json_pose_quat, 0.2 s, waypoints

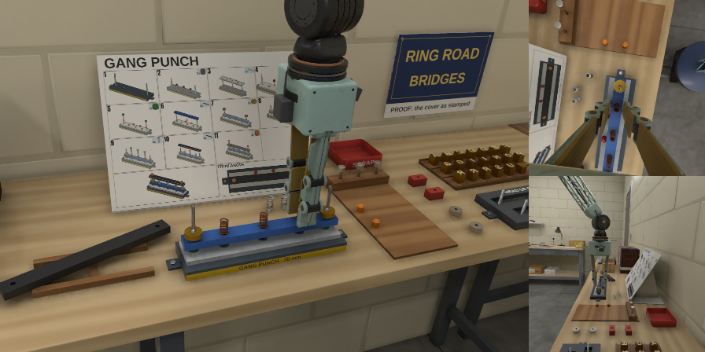R 795 303 78, 0 0 -100, -100 0 0, 32. Camera 142 645 533, 81 -33 -48, -35 -94 6
{"arm": {"position": [0.795, 0.303, 0.078], "rotation": [0.001, 0.709, -0.705, 0.002], "gripper": 0.032}}

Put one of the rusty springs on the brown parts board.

{"arm": {"position": [0.795, 0.303, 0.077], "rotation": [0.002, 0.709, -0.705, 0.001], "gripper": 0.000}}
